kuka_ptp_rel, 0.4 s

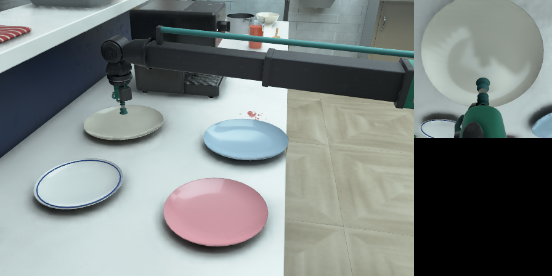R joints -41 92 294 294 0 -92 41, 859 696 49, 0 0 -100, 0 -100 0, 40. Torso joints 620. Camera -136 1064 531, 73 -49 -48, -56 -83 0

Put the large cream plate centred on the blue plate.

PTP_REL {A1 0.08, A2 -0.74, A3 1.2, A4 1.2, A5 -0.01, A6 0.72, A7 -0.08}
